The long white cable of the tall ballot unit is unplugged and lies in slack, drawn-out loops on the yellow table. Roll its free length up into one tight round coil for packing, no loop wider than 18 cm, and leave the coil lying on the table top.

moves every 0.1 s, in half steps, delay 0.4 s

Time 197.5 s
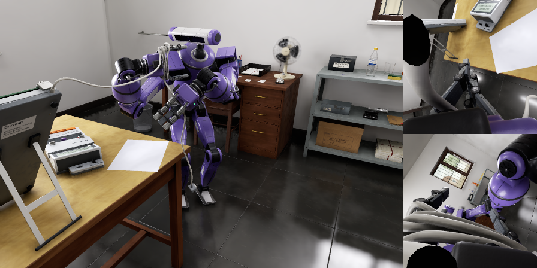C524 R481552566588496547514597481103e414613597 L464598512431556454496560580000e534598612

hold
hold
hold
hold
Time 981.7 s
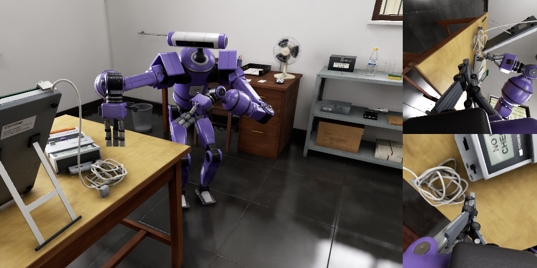C524 R414628521499598479493521598000e386593608 L479620564433541438485411457000e587633637

R501536497503492501500
R502530493503494501500
R502520489503496501500
R503512484
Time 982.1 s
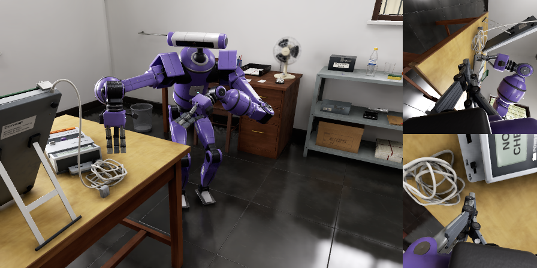C524 R413636522499598482480517597000e386596609 L479620564433541438485411457000e587633637

R504506482500498500500
R505502479
R505502479
R503502480498502501500
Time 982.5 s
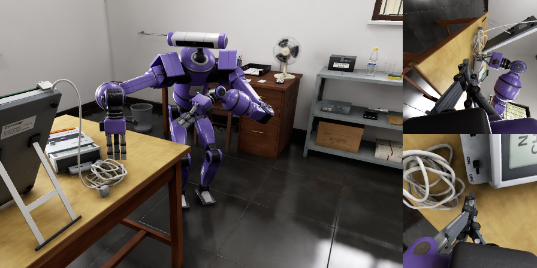C524 R414643520499599485476515596000e388599608 L479620564433541438485411457000e587633637

R504500482
R505500483
R505500483498500501500
R505500483497502499500
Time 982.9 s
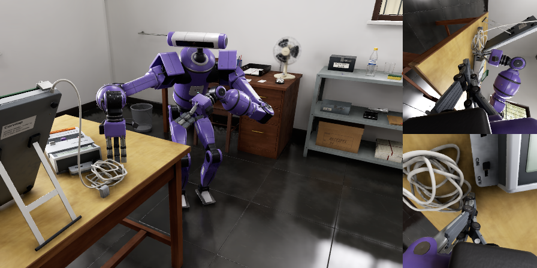C524 R415644516499599485475514596000e392600604 L479620564433541438485411457000e587633637

R505500485497502499500
R505500483
R505500483498502501500
R505500483
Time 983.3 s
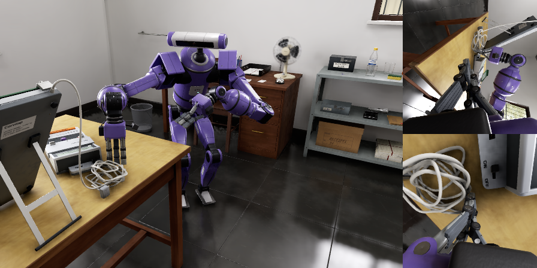C524 R416644512499599484476515596000e395600602 L479620564433541438485411457000e587633637

R505500483498500501500
R505498483496500501500
R505500483
R503500486497502499500
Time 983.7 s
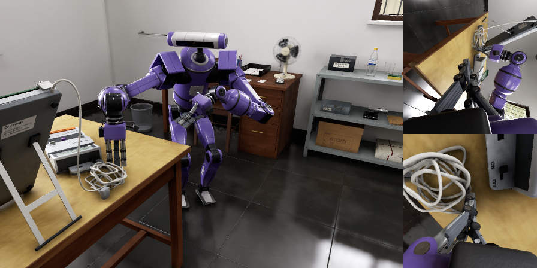C524 R417644509499599483477516596000e399600599 L479620564433541438485411457000e587633637

R503500490
hold
hold
hold
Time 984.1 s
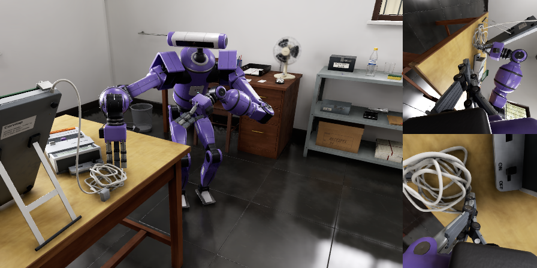C524 R418644505499598482477518596000e402600597 L479620564433541438485411457000e587633637

hold
hold
hold
R499500509500502500500
R498498518
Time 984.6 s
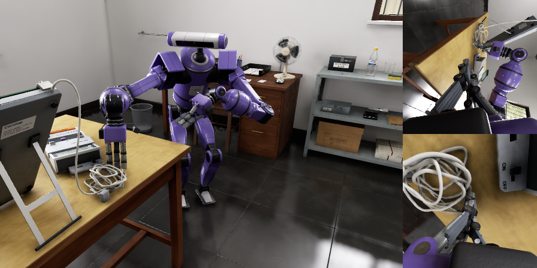C524 R418644504499598481478519596000e403600597 L479620564433541438485411457000e587633637

R496496523500502500500e474496516
R498494524500504500500e473494519
R498492522501504497500
R498486518501506497500
R499474513499510498500
